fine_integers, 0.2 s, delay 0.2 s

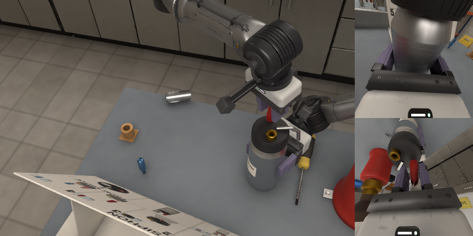R 584 -63 246, -13 9 -99, -56 -83 0, 26. L 605 -58 91, 88 -47 -1, -47 -88 0, 78. Camera 1090 -32 843, -56 -27 -78, -33 94 -9
58351,-6338,24565,-29486,9071,2374,2609,60513,-5848,9103,19601,-4871,19417,7848

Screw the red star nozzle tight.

58281,-6269,24580,-30574,7313,3,2609,60512,-5825,9103,19612,-4876,19413,6600
